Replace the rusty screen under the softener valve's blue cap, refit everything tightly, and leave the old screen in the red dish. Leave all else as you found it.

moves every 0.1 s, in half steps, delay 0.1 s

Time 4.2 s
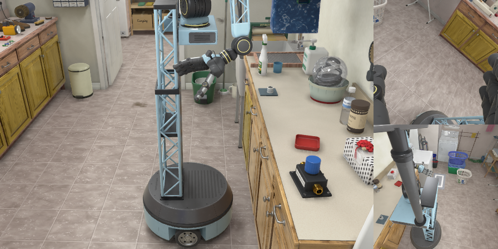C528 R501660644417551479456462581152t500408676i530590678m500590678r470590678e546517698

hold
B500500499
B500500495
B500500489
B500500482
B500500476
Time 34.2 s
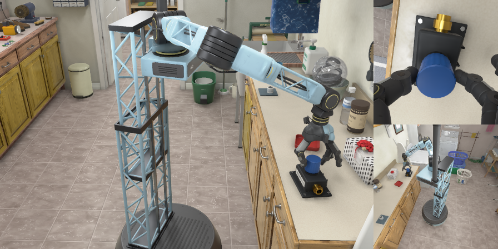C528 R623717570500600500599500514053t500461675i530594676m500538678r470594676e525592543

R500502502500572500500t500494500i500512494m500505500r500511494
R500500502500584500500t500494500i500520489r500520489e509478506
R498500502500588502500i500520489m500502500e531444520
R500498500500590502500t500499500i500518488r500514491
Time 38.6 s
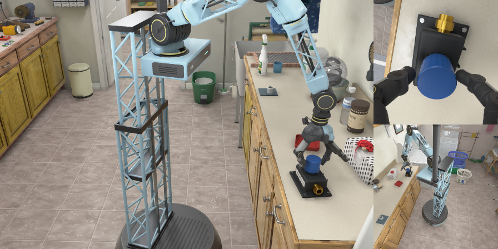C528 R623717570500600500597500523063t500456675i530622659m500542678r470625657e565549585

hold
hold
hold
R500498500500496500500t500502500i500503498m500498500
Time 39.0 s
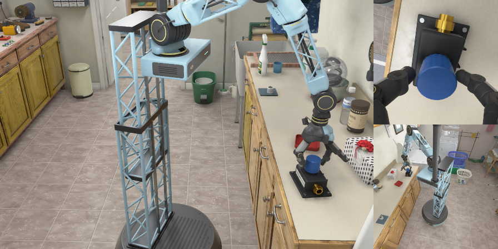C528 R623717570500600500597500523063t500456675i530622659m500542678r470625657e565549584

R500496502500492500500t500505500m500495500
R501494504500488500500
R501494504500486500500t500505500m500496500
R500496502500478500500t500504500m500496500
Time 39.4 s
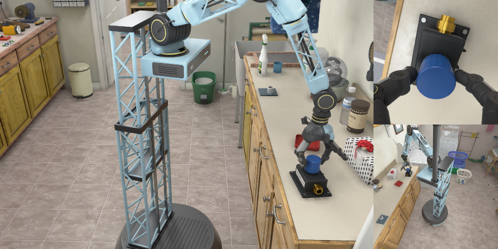C528 R624716571500600500595500531055t500460676i530624657m500538678r470625657e565549584

R500500500500466500500t500504500m500496500
R500502500500436500500i500499501m500494499
R500502500502406500500t500515497i500494505m500477494r500497503
R500502500502390500500t500526492i500493506m500462486r500493506
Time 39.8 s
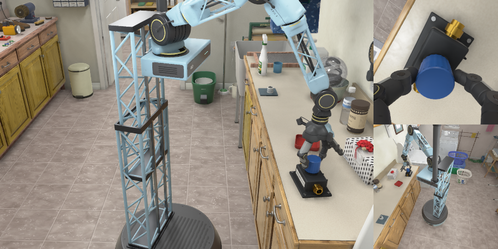C528 R623716571500600500575501567051t500461676i530623658m500535677r470624657e561550579

R500502500502390500500t500528491i500492506m500461485r500491508
R502500500500394500500t500527492i500492506m500463487r500492506
R502500502502396498500t500524494i500492506m500467489r500492506
R502500502502398498500t500522494i500492505m500469490r500493505
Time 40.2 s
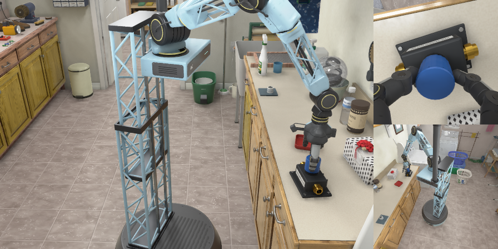C528 R623716571499600499509501600049t500462675i530613666m500534677r470611668e554555570

R503500504502400500500i500492505m500470490
R503500504500400500500t500521495i500492505m500471491
R503500505502402500500i500492505r500501499
R503500505502402500500t500520495i500492505m500472492
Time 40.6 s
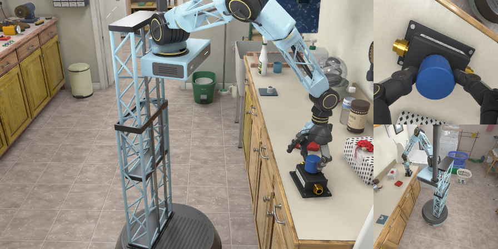C528 R623716570499600499443500582049t500462676i530604672m500534677r470606672e547560562

R503502505502404500500i500493504m500473492e469534465
R504502507502404498500
R502500508502406500500t500519495m500473492
R502500508502408500500m500474492
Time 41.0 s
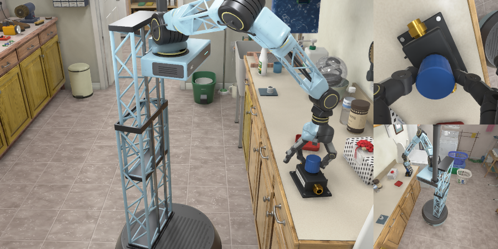C528 R623716570500600499404500529049t500462676i530597676m500534678r470603674e542566556

R500502508502408500500i500499500
R500502508502408500500
R500500508502410500500i500499500
R498500509502410500500
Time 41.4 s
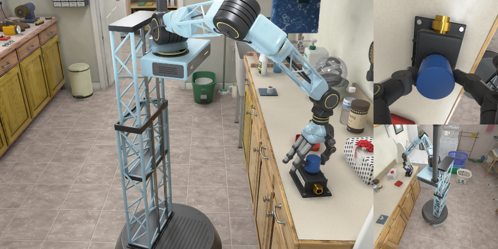C528 R624716570500600499406499466050t500462676i530596676m500535678r470603674e538571553

R498502509502410500500
R495502507500408500500
R497500507500410500500
R495502505502410500500
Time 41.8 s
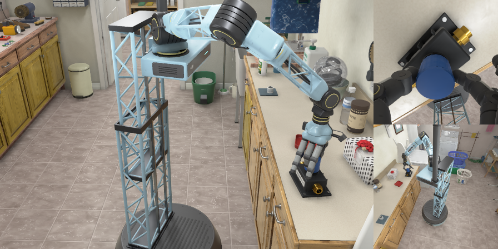C528 R624716570500600499444499417050t500462676i530595676m500535678r470603674e535575550

R495502505502410500500
R495500503502408500500
R495502503500410500500
R495502503500412502500
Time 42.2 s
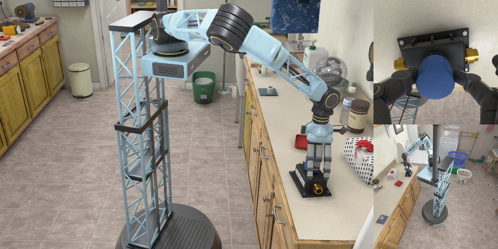C528 R624716571500600499504499400049t500462675i530595676m500535677r470603674e533579548

R492500502500412502500
R494502501502412502500
R494502499502412500500e479524486
R494502499502412500500e467556476
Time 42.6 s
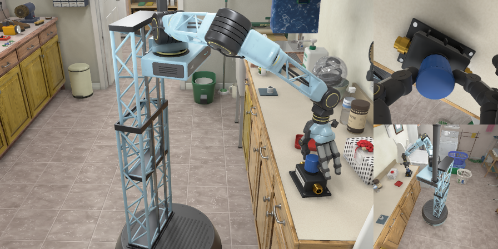C528 R624716571500600500561500421049t500462676i530595676m500535677r470603674e531582546

R494500499500414500500e460566473
R495502497500414500500
R495502497500414500500
R497500496500412502500
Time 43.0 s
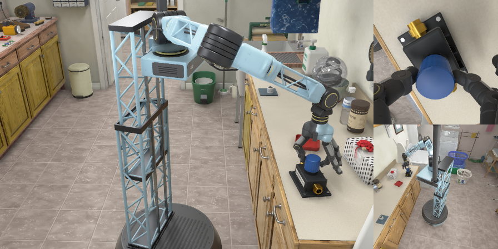C528 R623716571500600500595499470049t500462675i530595676m500535677r470603674e526591543

R497502496500414502500e495512497
R497502496500440500500
R499502496500474500500
hold
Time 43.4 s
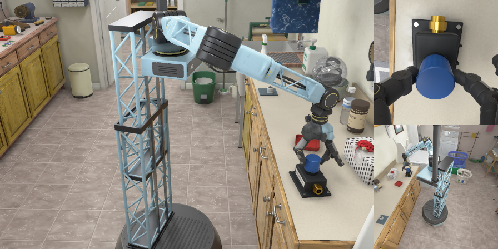C528 R623716571500600500599500512049t500462675i530595676m500535677r470603674e525593542

hold
R500500500500500500500
hold
hold
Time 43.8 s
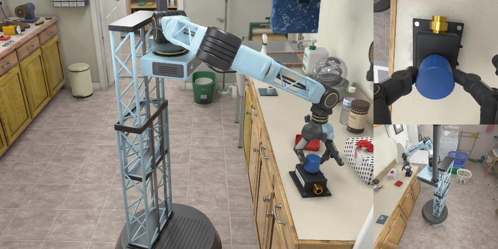C528 R623716571500600500599500512049t500462675i530595676m500535677r470603674e525593542

hold
R500500500500500500500
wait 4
R500500498500504500500t500511498i500499500m500485497r500503498
R499502496500508502500t500501500i500499500m500498500r500501500
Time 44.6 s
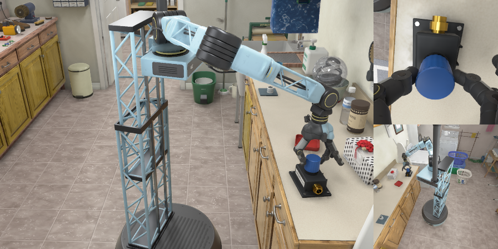C528 R623716571500600500599500513049t500462675i530595676m500535678r470603674e525593542

R499502496500508502500t500499500i500501500m500501500
R499502496500508500500i500501500
R499502496498516500500t500499500r500501500
R500502498498530500500t500499500m500501500
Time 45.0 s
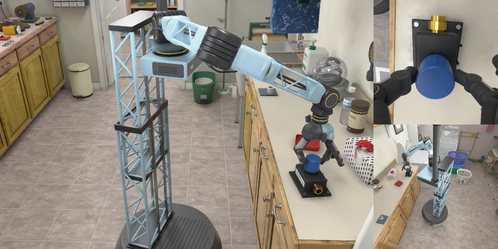C528 R623716571500600500600500507054t500460676i530596676m500537678r470603673e525592542

R500502500500552502500t500495500i500503498m500504500r500502499
R500500502500574500500t500494500i500516491m500506500r500509494e500500500
R500500500500586500500t500496500i500517490m500504500r500511493e505490503
R498500502500588500500i500516490r500515489e524452516
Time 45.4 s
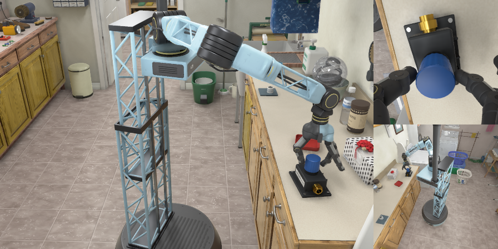C528 R623716571500600500595500468062t500456676i530605671m500541678r470608670e526591543

R500500502500588500500i500514490r500509493e535436524
R500498502500588500500i500511492
R498500500500588502500i500508494r500506495
R497498496500588502500i500504496r500506494
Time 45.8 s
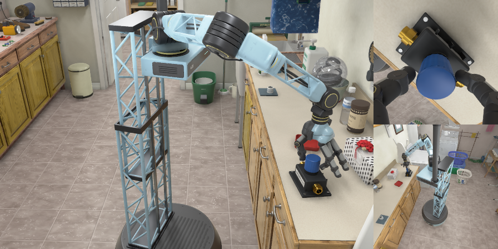C528 R623716571500600500558500419063t500455676i530622660m500542678r470619662e531582546

R500500498500588500500
R500500502500588500500i500501499r500503497
R500500502500588500500i500503497r500503497
R500500500498588500500i500503497r500503497
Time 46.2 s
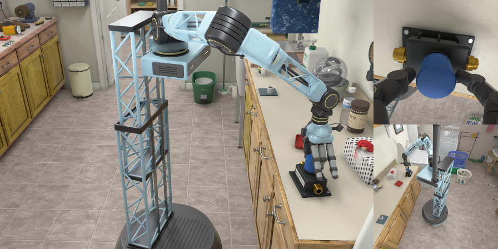C528 R623716571500600500501500400063t500455676i530621660m500542678r470620661e533578548

R500500500498588500500i500505496r500503497
R500498502500588500500r500503497
R500498500500588500500i500505496r500503497e507488507
R500500500500588500500
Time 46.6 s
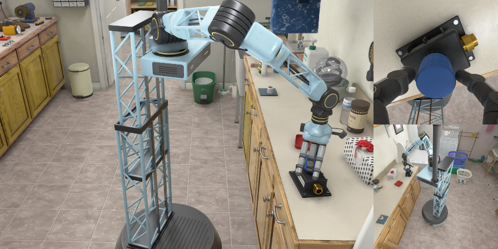C528 R623716571500600500442500418063t500455676i530623659m500542678r470619662e535575550

R500502500500590502500r500503497
R500500500500590502500r500503497
R500500500500590500500
R498498500498590500500r500505496
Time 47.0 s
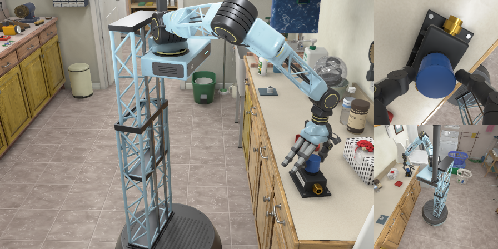C528 R623716571500600500405500468063t500455676i530625657m500542678r470616665e538571553

R498500500498592500500r500506495
R500500500500592502500
R502500500500592500500r500505496
R500500500500592502500r500505496
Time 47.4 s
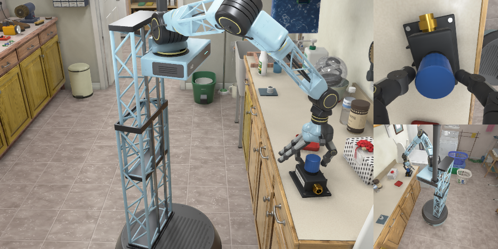C528 R623716571500600500405500531063t500455676i530625657m500542678r470619662e542566556

R500498500498594500500r500505496
R500498500498594500500r500503497
R498500500500596500500
R498500500500596502500
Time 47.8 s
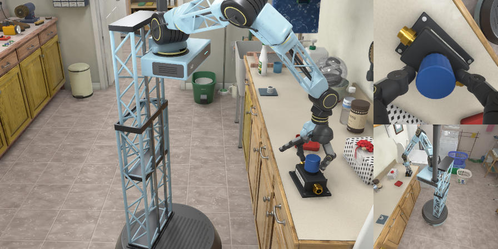C528 R623716571500600499444501583063t500455676i530625657m500542678r470623658e547560562

R498500500500596502500
R502498500500598500500
R500500500498600500500
R498500500498602502500
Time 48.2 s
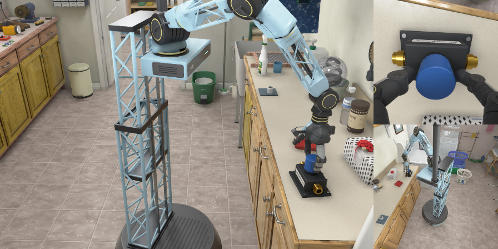C528 R623716571500600500509500600063t500455676i530625657m500542678r470624657e553555568

R500500500500604502500
R500500500500606500500
R498500498498610500500
R500498500498612500500
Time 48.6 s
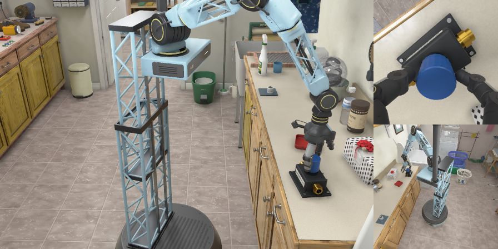C528 R623716571500600500574500568063t500455676i530625657m500542678r470624657e559551577

R500498502500590500500
R500500500500546500500
R500500498500512500500
R500500498
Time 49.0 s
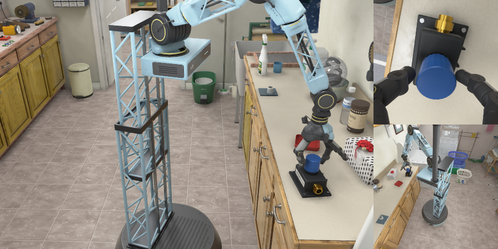C528 R623716571500600500597500523063t500455676i530625657m500542678r470624657e563549582

hold
Rt500502500m500499500
R500498502500496500500t500505500m500495500
R500496502500492500500
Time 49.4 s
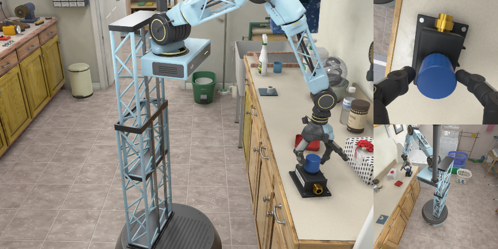C528 R623716571500600500597500523063t500456676i530625657m500542678r470624657e563549582

R501494504500488500500t500505500m500495500
R501494504500484500500t500505500m500495500
R500496502500478500500t500501500m500499500
R500498502500466500500t500510498i500497503m500484496r500497503
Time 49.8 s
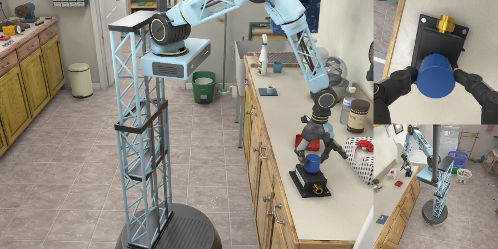C528 R623715571500600500595500532053t500461676i530625657m500537678r470624657e562549581

R500500502500436500500t500521494i500494506m500468489r500493506
R500502502500406500500t500527492i500493506m500460485r500493506
R500500500502392500500t500525492i500492506m500465487r500492506
R500500500502390500500t500523493i500492506m500468489r500492506
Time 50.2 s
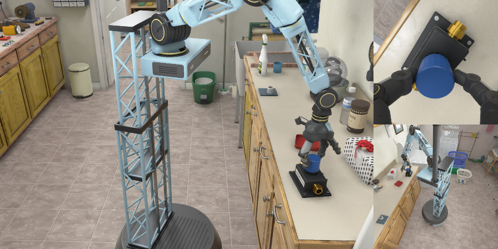C528 R623715571500600499568501573049t500462676i530619662m500534677r470618662e557552574

R502500502502392500500t500522495i500492506m500471491r500492506
R502500502502396500500t500520495i500492505m500472492r500492505
R503500504502398498500t500519495i500492505m500473492r500492505
R503500504502400498500i500492505m500474492r500492505
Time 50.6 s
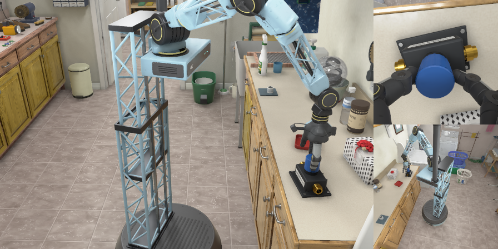C528 R623715571499600500500500600049t500462676i530609669m500534677r470608669e550557565

R503500504502402498500t500518496i500492505m500475493r500492505
R503500504502404500500i500493504m500476493r500494503e465538460
R503500505502404500500
R503500505502406500500t500517496
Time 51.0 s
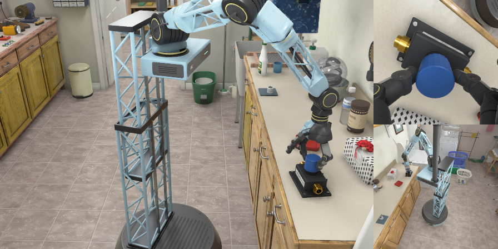C528 R623715571499600500437500578049t500462676i530600674m500534678r470600675e543564558

R503500505500406498500i500498501m500476493r500497501
R504500507500406498500
R502500508502408500500r500496501
R501500506502410500500
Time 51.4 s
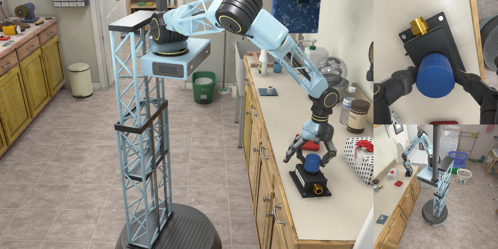C528 R623715570500600499403500523049t500462676i530598675m500535678r470596675e539568554

R501500506502410500500
R499500506502408500500
R499500506502408500500
R499500506502410500500
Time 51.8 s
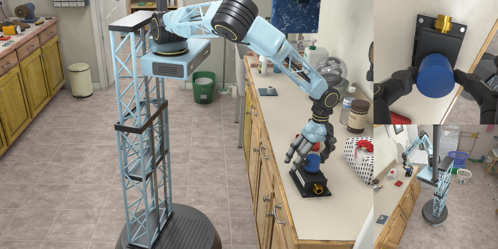C528 R623715570500600500408499460049t500462676i530598675m500535678r470594676e536573551

R499500506500410500500
R497500507500410500500
R497500507502408500500
R497500507502408500500
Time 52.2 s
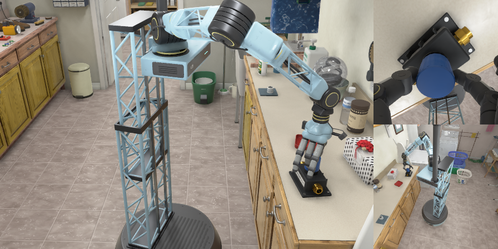C528 R623715571500600499449499414049t500462676i530598675m500535678r470594676e534577549

R497500505502410500500t500516496i500499500m500477493
R495502505502410500500e485522489
R495500505502410500500t500515496i500499500
R496500503502412500500i500498501
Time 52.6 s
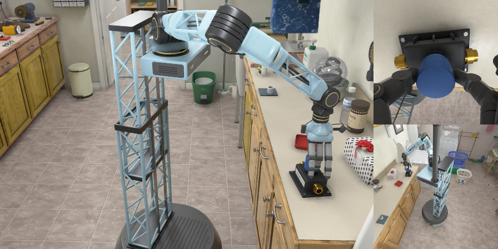C528 R624715571500600499510499401050t500463676i530597676m500535678r470594676e531581547

R496502503502414500500t500516496m500475493
R496500503500414500500
R496500503500412500500
R496500501500412502500
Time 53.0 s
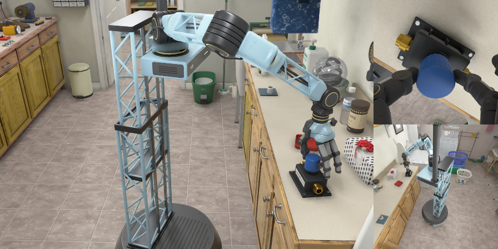C528 R623715571500600499565499424050t500463676i530595676m500535678r470594676e530583546

R496500501502414502500e488518492
R496502501502414500500
R496500501500412500500e481532487
R498500500500414500500
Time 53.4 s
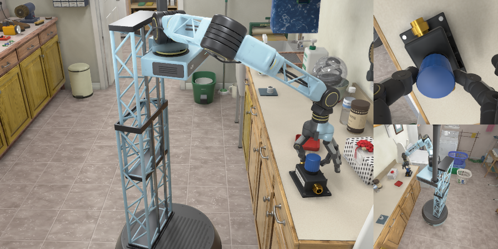C528 R623715571500600500597500475050t500463676i530595677m500535678r470594676e527587544

R498498500500438502500
R498494500500470502500
R500492500
R498492500500500500500
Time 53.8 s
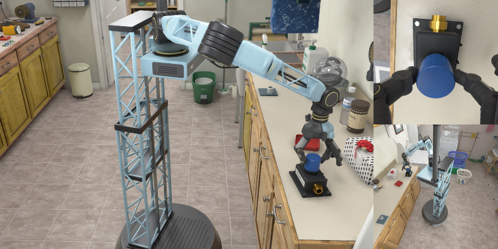C528 R623715571500600500599500511050t500463676i530595677m500535678r470594676e526589543

hold
hold
R498498500500500500500t500515496m500476493
hold
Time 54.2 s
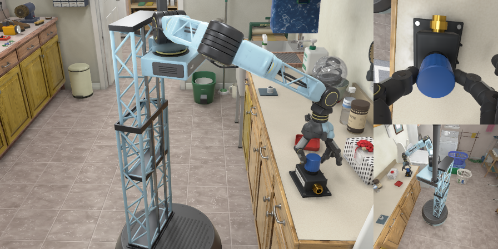C528 R623715571500600500599500511050t500463676i530595677m500536678r470594676e526589543

R498498500
hold
hold
R500500500500500500500
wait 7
R500496500500502500500t500510498m500483496
R500492500500504502500t500503499m500495499
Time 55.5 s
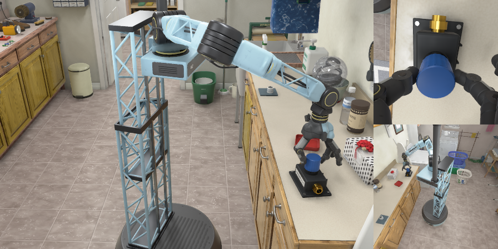C528 R623715571500600500599500511050t500463676i530595677m500536678r470594676e526589543

R500492500500506502500t500499500m500501500
R500494500500508500500
R498496500498516500500
R498498500498528500500t500499500m500501500
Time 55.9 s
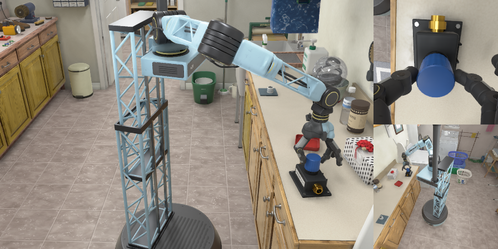C528 R623714571500600500600500506054t500461676i530595677m500538678r470594676e526588543

R500500500500550502500t500497500i500502499m500502500r500502499
R500500500500572500500t500495500i500512493m500504500r500512494
R500498500500586500500i500517491m500505500r500516491e514476509
R500498500500590500500i500519488m500503500r500521488
